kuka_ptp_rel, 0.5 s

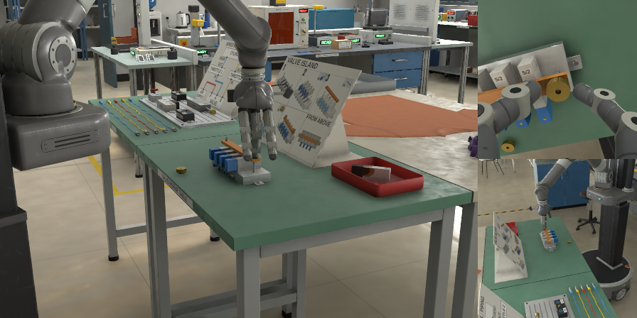R joints -23 42 -32 104 19 49 87, 600 -25 893, 0 0 -100, -61 -79 0, 35, tips 0 -30 176, 30 124 157, 0 28 178, -30 124 157. Torso joints 788. Camera -409 -1048 1289, 65 70 -29, 73 -69 -1

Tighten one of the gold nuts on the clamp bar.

PTP_REL {A1 12.63, A2 -3.65, A3 16.36, A4 0.19, A5 -15.01, A6 -4.17, A7 -51.00}
GRIP(35.9)
